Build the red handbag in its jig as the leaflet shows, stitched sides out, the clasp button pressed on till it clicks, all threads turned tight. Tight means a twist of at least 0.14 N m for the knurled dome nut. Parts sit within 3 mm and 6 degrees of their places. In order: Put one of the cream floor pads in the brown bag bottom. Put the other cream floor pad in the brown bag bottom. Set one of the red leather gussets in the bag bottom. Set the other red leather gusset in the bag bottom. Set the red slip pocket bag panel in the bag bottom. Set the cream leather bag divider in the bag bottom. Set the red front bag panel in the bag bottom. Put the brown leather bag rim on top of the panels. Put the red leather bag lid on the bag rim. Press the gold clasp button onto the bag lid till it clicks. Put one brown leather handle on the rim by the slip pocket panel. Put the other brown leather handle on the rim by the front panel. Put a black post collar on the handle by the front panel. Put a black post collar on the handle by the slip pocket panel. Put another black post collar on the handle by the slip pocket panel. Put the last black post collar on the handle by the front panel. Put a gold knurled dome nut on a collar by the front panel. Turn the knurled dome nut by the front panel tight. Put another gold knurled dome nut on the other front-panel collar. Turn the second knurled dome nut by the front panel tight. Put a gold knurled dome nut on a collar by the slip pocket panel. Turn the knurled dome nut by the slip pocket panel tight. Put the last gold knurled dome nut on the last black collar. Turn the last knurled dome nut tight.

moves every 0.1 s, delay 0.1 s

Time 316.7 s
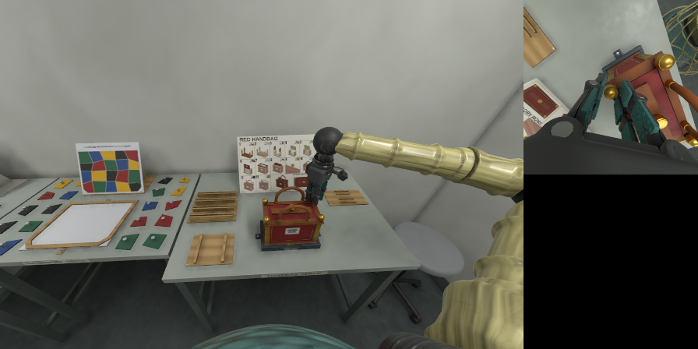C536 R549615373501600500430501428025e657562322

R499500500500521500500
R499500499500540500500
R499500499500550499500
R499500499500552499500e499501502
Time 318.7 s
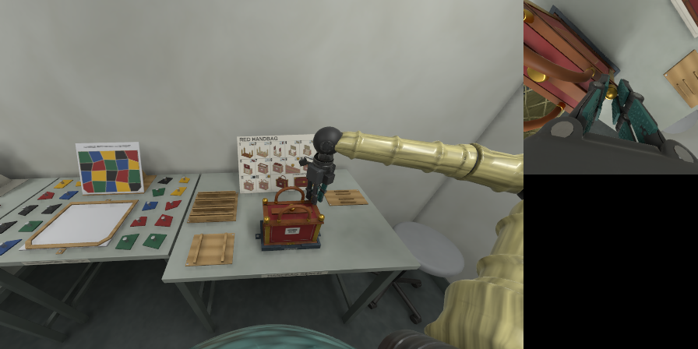C536 R549615373501600499591500542017e657559322

R499499500501551500500
R499499500501551500500
R499499500501551500500e500502500
R499499500500551500500
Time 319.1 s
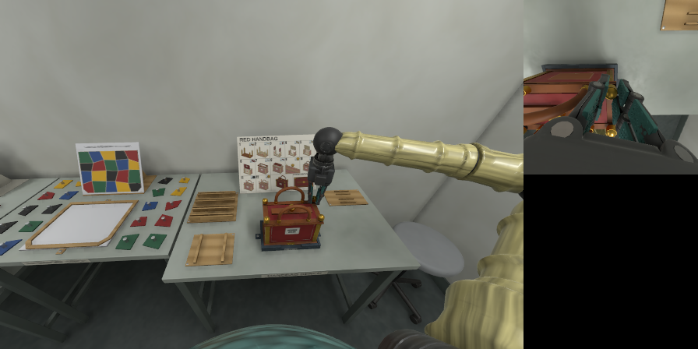C536 R549615373501600500594499467017e657558321

R499500500500551500500
R499499499501551500500
R499499499501551500500
R499500499501551500500e500500500
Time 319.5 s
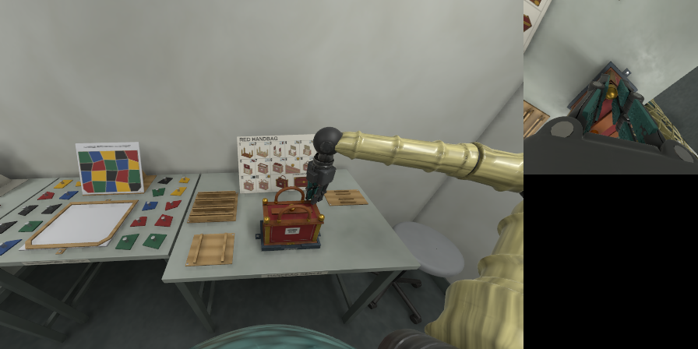C536 R549615373501600500545500410017e657557321

R499500500500551500500
R499500500500538500500
R499499499501517500500
hold
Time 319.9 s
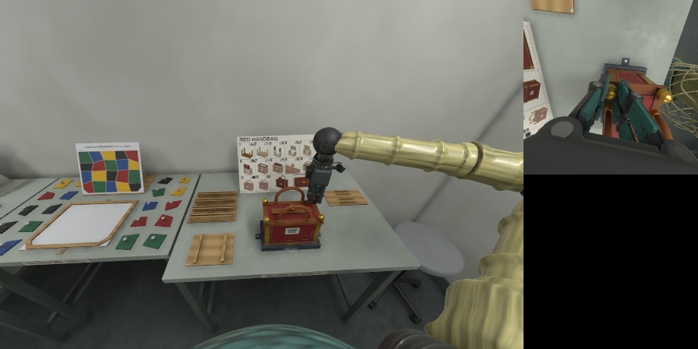C536 R549615373501600500483500401017e657557321

hold
R499500500500496500510
R499500500500479500508
R499499499500460500500e501505500
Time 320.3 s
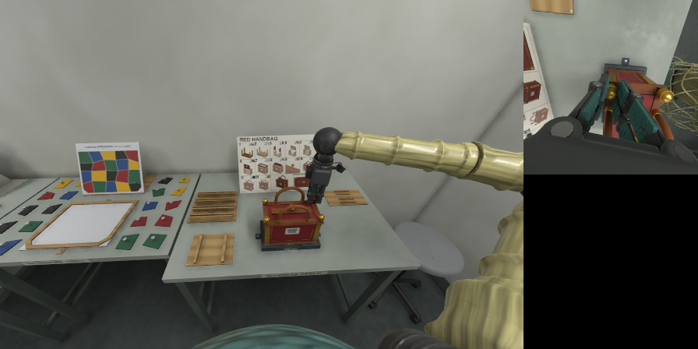C536 R549615373501600500496500400025e657557321

R499499499500451500500
R500500500500449500500
R499500500500449500500
R499500499500449500500e499503501
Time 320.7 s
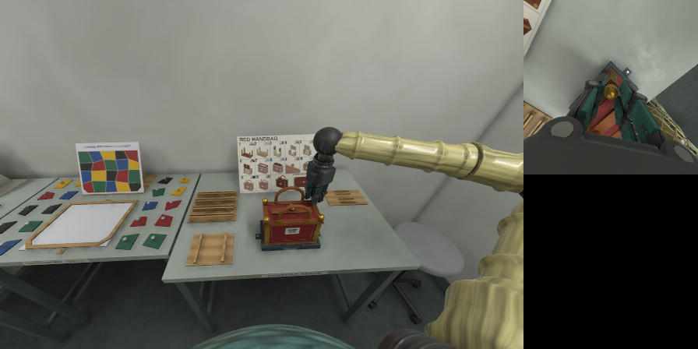C536 R549615373501600500566500425025e657558321

R499499500500449500500
R500500500500449500500
R500500500500450500500
R500500499500450500500e499504501
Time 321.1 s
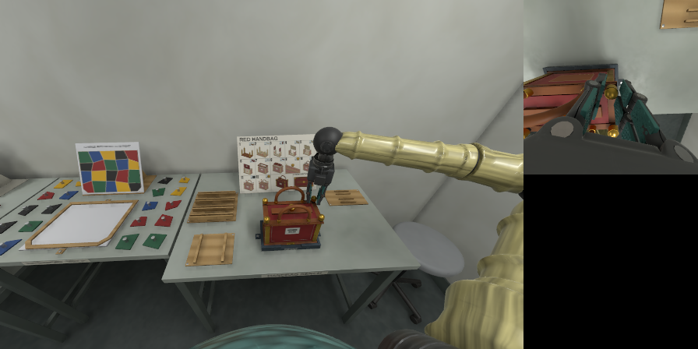C536 R549615373500600500598500482025e657558321

R499499499500449499500
R500500500500449499500
R499499500499449500500
R499499499499450500500e500503501
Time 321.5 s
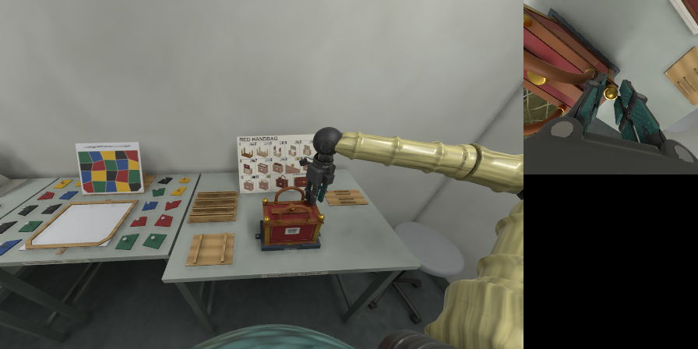C536 R549615373501600500583499555025e657559321

R499499500500450500500
R500500500500449500500
R500500500500449500500e501503500
R499500499500449500500
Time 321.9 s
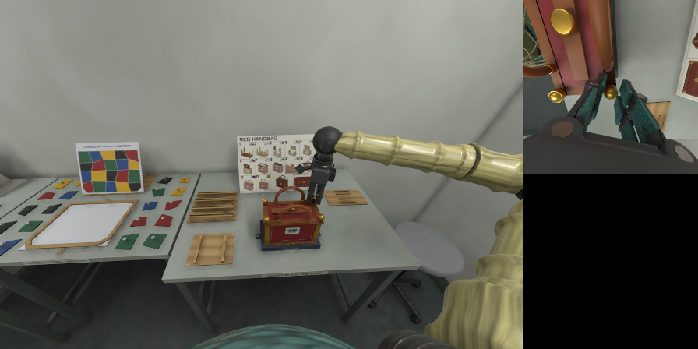C536 R549615373501600499512501599025e657560322

R499500500500449500500
R500500500500450500500
R500500499500450500500e500504500
R499499499500449500500
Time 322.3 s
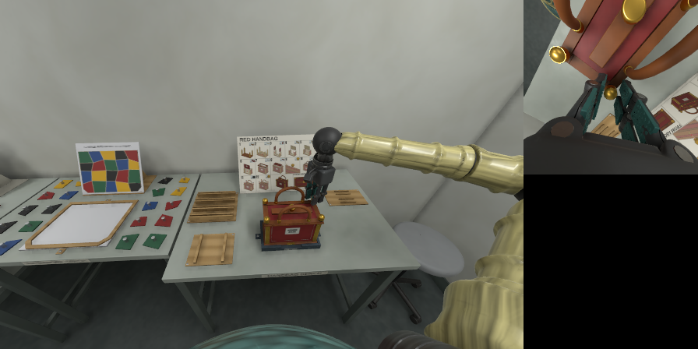C536 R549615373501600500440501580025e657560322

R499500500499449500500
R499499500500449500500
R500499500500450500500e500502500
R500500499500450500500
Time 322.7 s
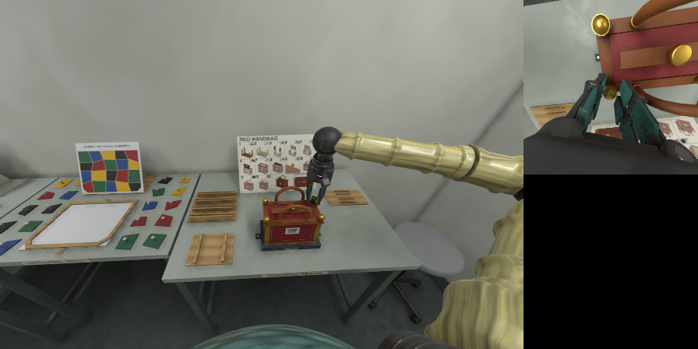C536 R549615373501600500401501516025e657561322

R500500500500449500500
R499499500500449500500e499502501
R499499499500450500500
R499500499500463500500
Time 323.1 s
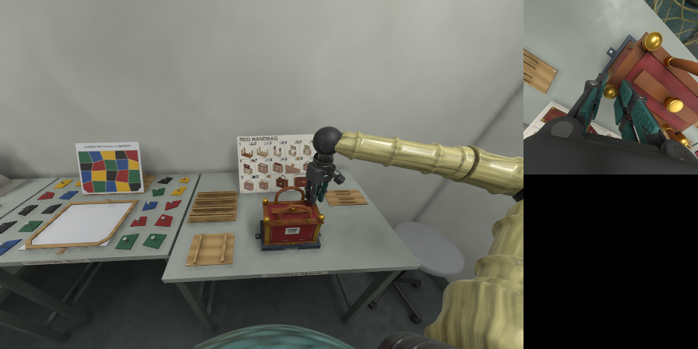C536 R549615373501600500413501451025e657561322

R500500500500483500500
hold
hold
R499500499500504500475
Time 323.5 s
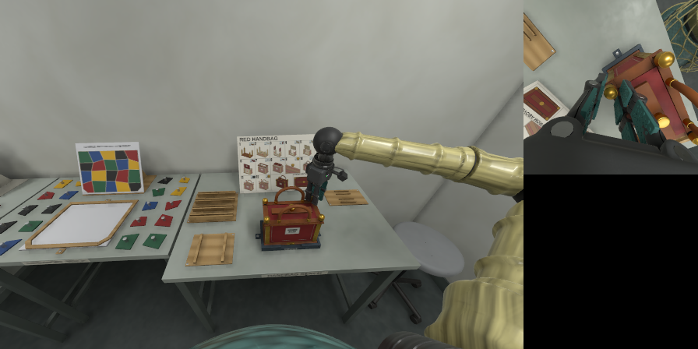C536 R549615373501600500428501431025e657561322

R499500499500521500500
R499499500500540500500e498501502
R499499499500549500500
R499499499500551500500
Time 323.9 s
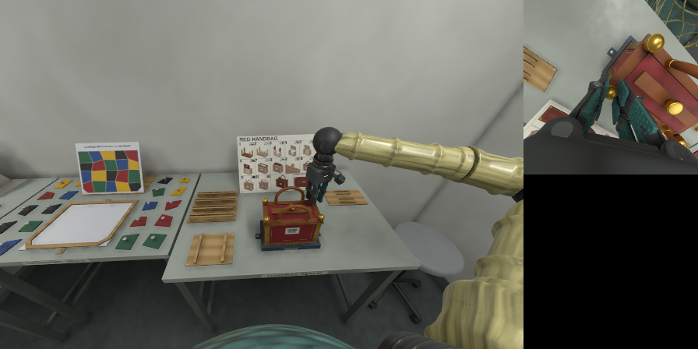C536 R549615373501600500403501474017e657561322

R499499499500551500500
R499499499500551500500e499501501
R499499499500551500500
R499499499500551500500
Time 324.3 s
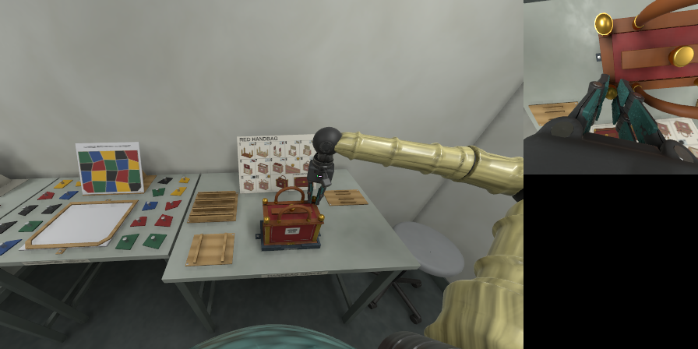C536 R549615373501600500413501549017e657561322

R499499499500551499500
R499499499500551500500e498500501
R499499499500551500500
R499499499500550500500
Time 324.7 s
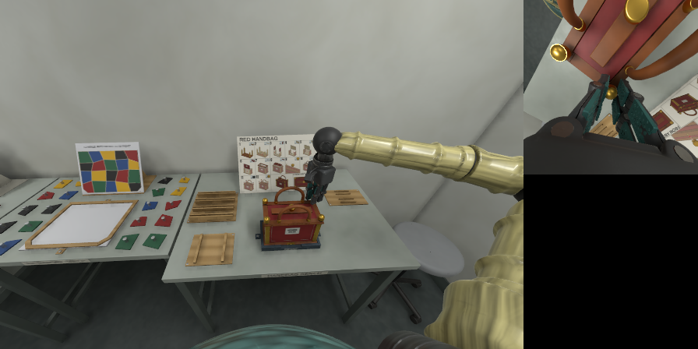C536 R549615373501600499463501593017e657560322

R499499499500550500500
R499499499500551500500e499499500
R499499500500551499500
R499499500500551500500
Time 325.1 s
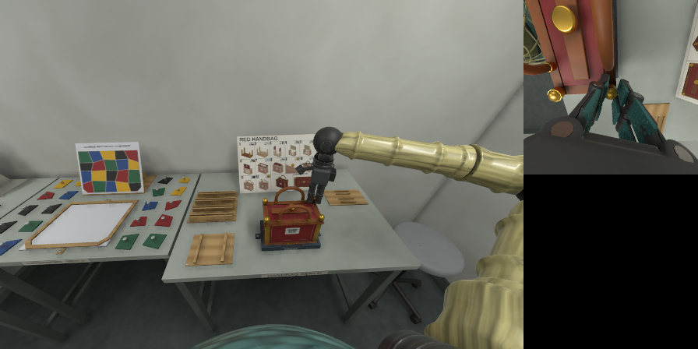C536 R549615373501600499537501593017e657559321

R499499499501551500500e499501500
R499499499501551500500
R499500500500551500500
R499499500500550500500
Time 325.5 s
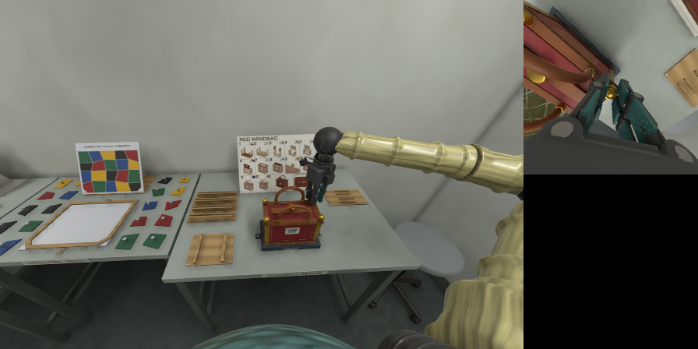C536 R549615373500600499595500532017e657559321

R498499499501550500500e500500500
R499499499501551500500
R499500500500551500500
R499499500500551500500e498498501
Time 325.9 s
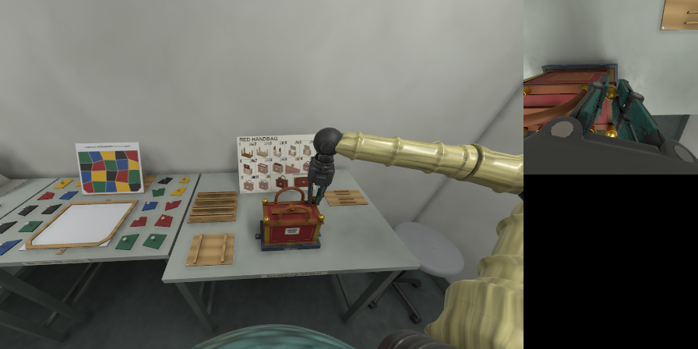C536 R549615373501600500590500457017e657558321

R499499499500551500500
R499499499500551500500
R499499499500550500500e499501501
R499499500501550500500
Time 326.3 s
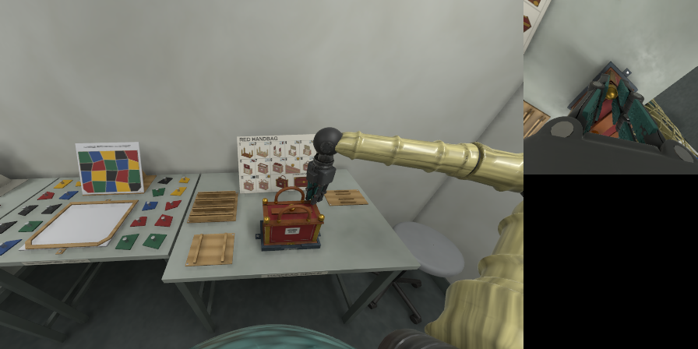C536 R549615373501600500535500406017e657558321

R499499500501551500500
R499499500500538500500
R499499500500517500500
hold
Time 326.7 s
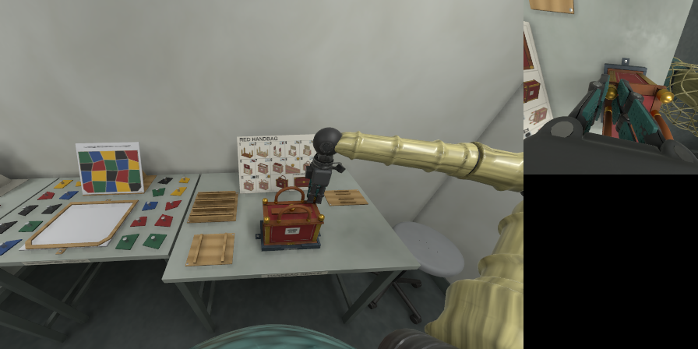C536 R549615373501600500483500401017e657557321

hold
R499499499500479500510
R499499499500457500508e501505500
R499499500500449500500
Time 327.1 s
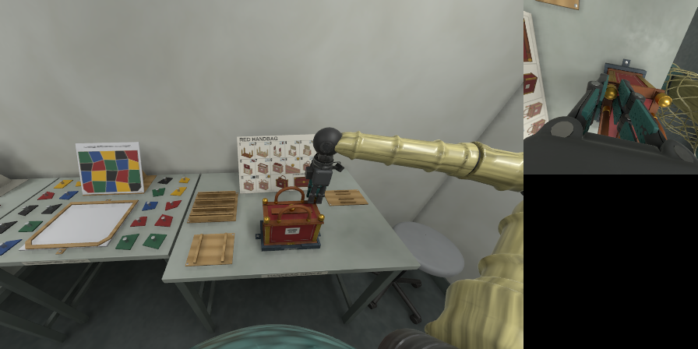C536 R549615373501600500514500401027e657557321

R500501500500449500500
R499500500500450500500
R499499499500450500500e499502501
R499499499500449500500
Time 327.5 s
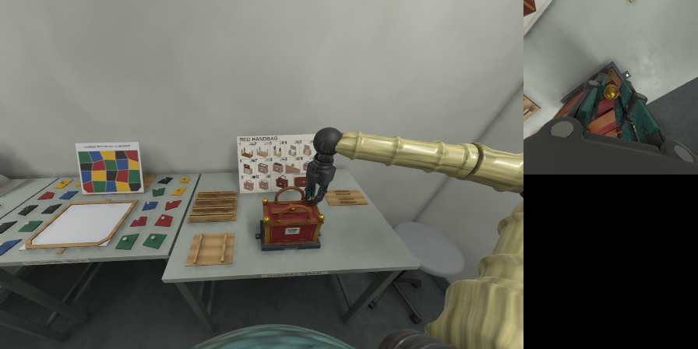C536 R549615373500600500579500438025e657558321

R500500500500449500500
R500500500500449499500e500502501
R499500500500449499500
R499500499499450500500
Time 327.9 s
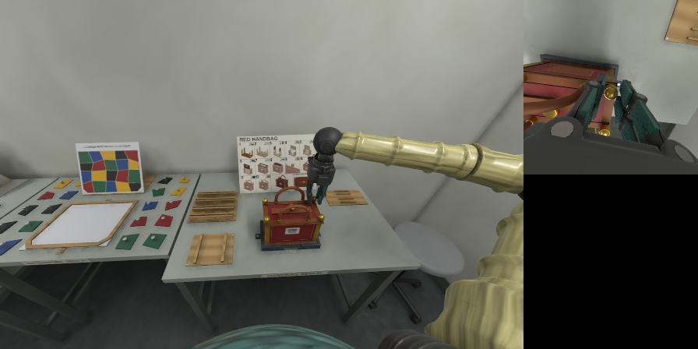C536 R549615373501600500599499511025e657559321

R500499500499450500500e500503501
R500499500500449500500
R499500500500449500500
R499500499500449500500
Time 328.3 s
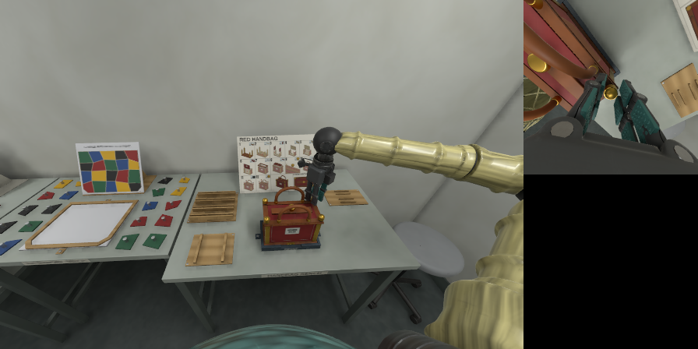C536 R549615373501600499564500577025e657559322

R499500499500450500500e501503500
R500500500500450500500
R500500500500449500500
R499499500500449500500e501502500
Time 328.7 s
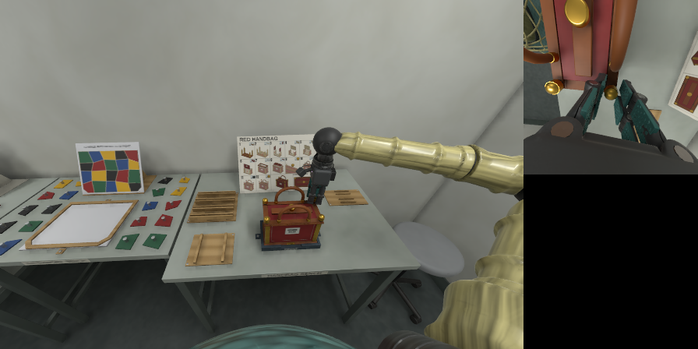C536 R549615373501600499493501600025e657560322

R499499499500449500500
R500500499500450500500
R500500500500450500500e499503501
R499499500500449499500
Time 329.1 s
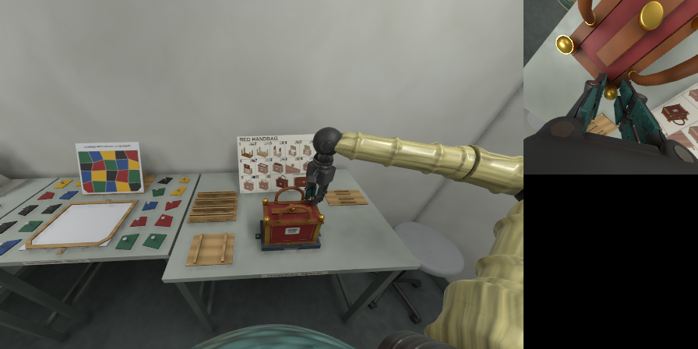C536 R549615373501600500426501567025e657561322

R499500500500449499500
R499499499499449500500
R500499499499449500500e502503499
R500499500500450500500
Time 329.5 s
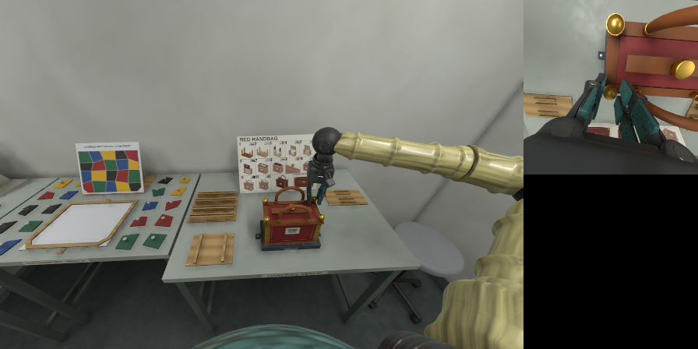C536 R549615373502600500400502506025e657561322

R499500500500450500500
R499500500500449500500
R499500499500462500500e500503500
R500500499500483500500
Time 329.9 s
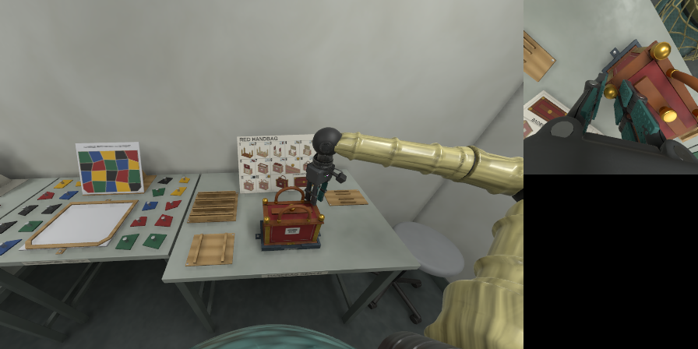C536 R549615373502600501422502437025e657561322

R500500500
hold
hold
hold
R499500499500522500475
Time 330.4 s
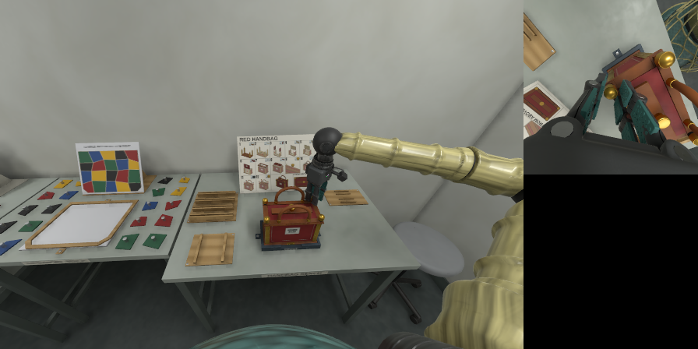C536 R549615373501600501428501431025e657562322

R499500499500543500500
R499499500500550500500e499499501
R499499499500551500500
R499499499500551500500
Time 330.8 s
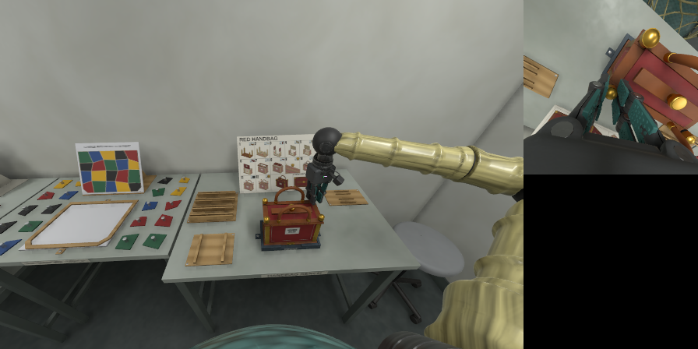C536 R549615373502600500403502475017e657561322

R499499499500551500500e500499500
R499499499501551500500
R499499499501550500500
R499499499500550500500e500500500
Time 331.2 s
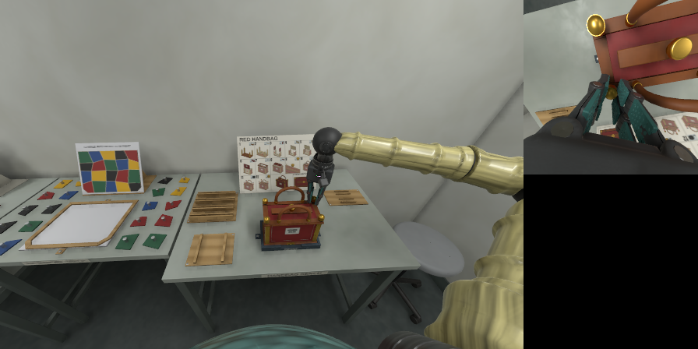C536 R549615373501600500418501558017e657560322

R499499500500551500500
R499499500500551500500
R499499499500551500500
R499499499500551500500e500502500
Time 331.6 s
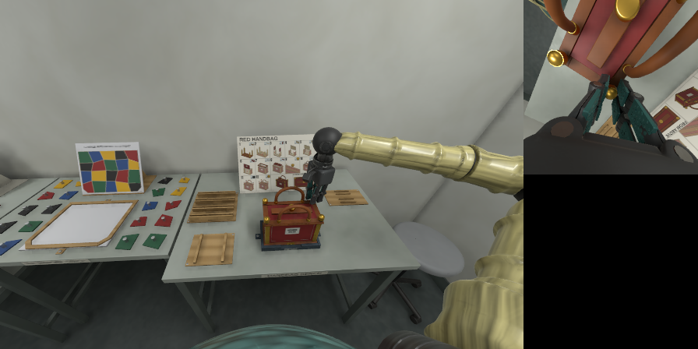C536 R549615373501600499472501596017e657560322

R499499499501550500500
R499499500500550500500
R499499500500551500500
R499499499501551500500
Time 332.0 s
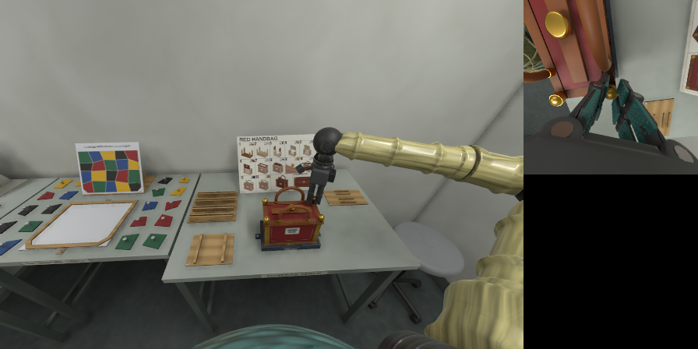C536 R549615373501600499554500584017e657559321

R499499499501551500500e499500500
R499499499500551500500
R499499500500551500500
R498499499500550500500e500499500
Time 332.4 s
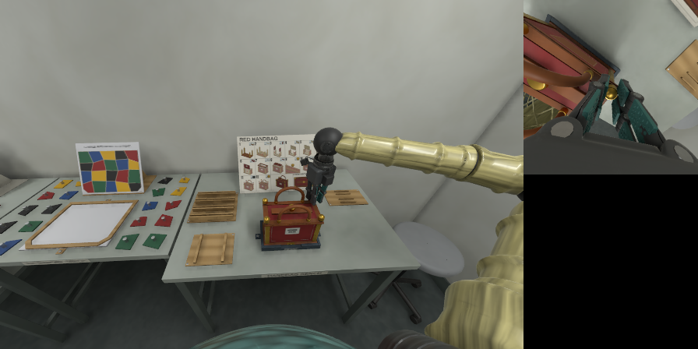C536 R549615373500600500595500532017e657559321

R499499499500550500500
R499500500500551500500
R499499499500551499500e499498501
R499499499500551500500
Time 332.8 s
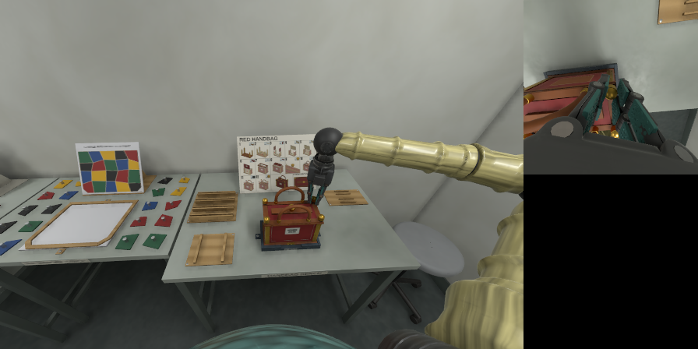C536 R549615373500600500586500449017e657558321

R499499500500551500500
R499499500500551500500e499500501
R499499500501550500500
R499499499501550500500
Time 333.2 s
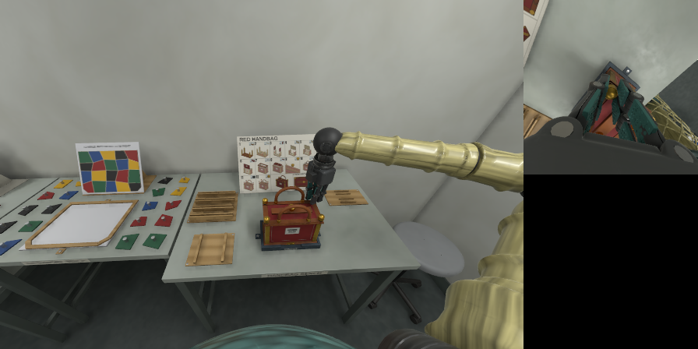C536 R549615373501600500535500406017e657558321

R499499499500538500500
R499499500500517500500
hold
hold
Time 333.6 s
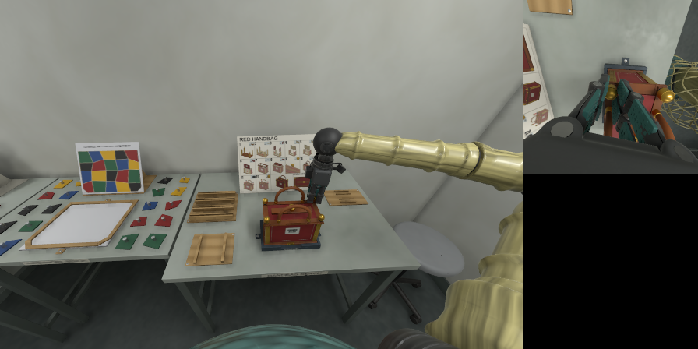C536 R549615373501600500483500401017e657557321

R499499499500479500510e499502501
R499499499500457500508
R499499499500449500500e499503501
R499500500500449500500
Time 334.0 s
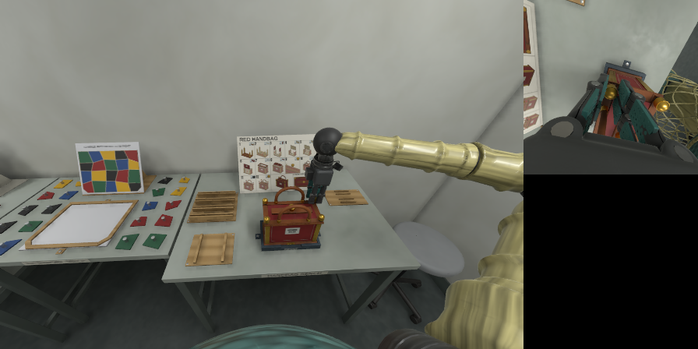C536 R549615373501600500524500403025e657558321

R500500500500450500500
R500499500500450500500e499503501
R499500499500449500500
R499500500500449500500
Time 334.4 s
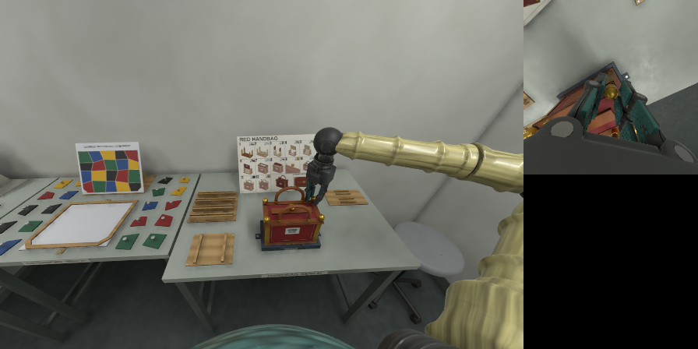C536 R549615373500600500579500438025e657558321

R500500500500449499500
R500500499500449499500e499504502
R499500499500450500500
R499500500499450500500
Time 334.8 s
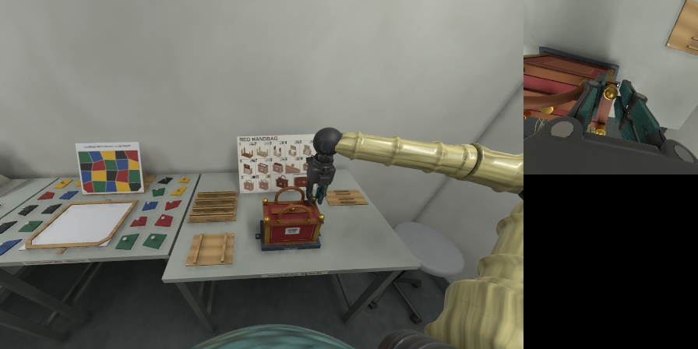C536 R549615373501600500599499511025e657559321

R499499500499449500500
R499499500500449500500
R500499500500449500500e500505501
R500500499500449500500
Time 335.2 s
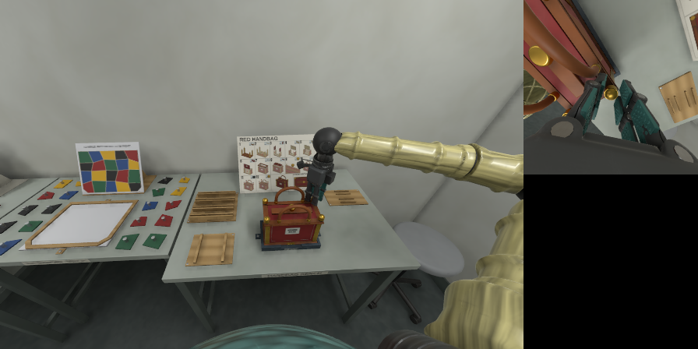C536 R549615373501600499556500583025e657560322

R500501500500450500500
R499499500500450500500
R499499499500449500500
R499499499500449500500e501503500
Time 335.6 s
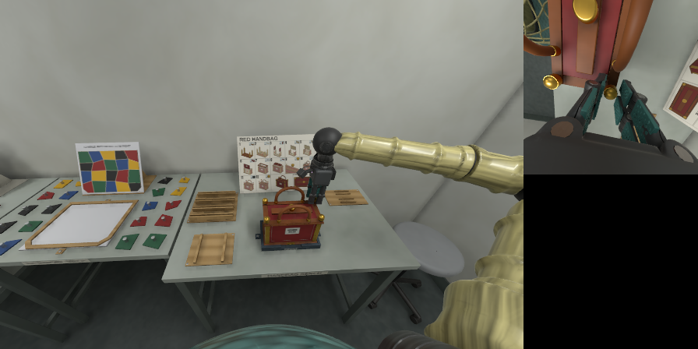C536 R549615373501600499483501599025e657560322

R500500500500450500500
R500500500500450500500
R499499500500449500500
R499499499500449500500e499503501
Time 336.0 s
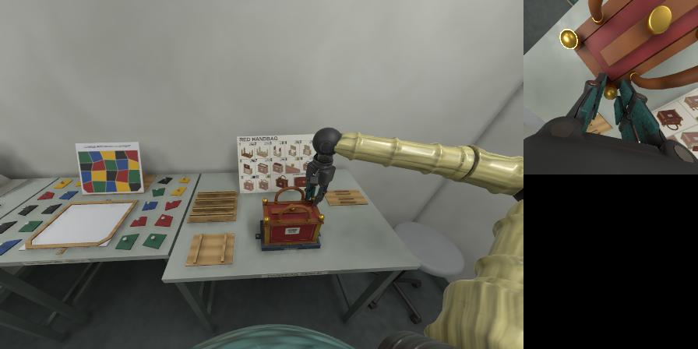C536 R549615373501600500426501567025e657560322

R499500499500449499500
R500501500500449500500
R500500500499449500500e501504500
R500499499499450500500
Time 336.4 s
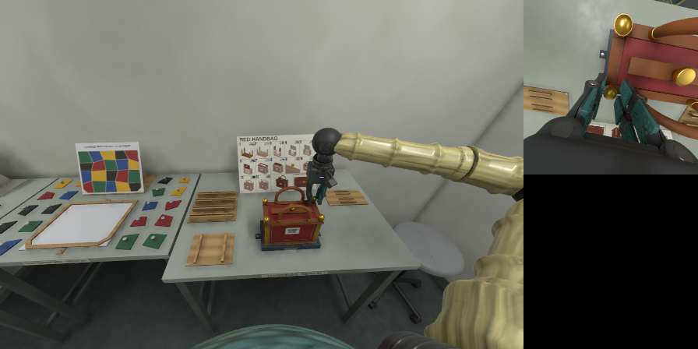C536 R549616373501600500401501487025e657562322

R499500499500450500500
R499499500500463500500
R499499500500483500500
hold
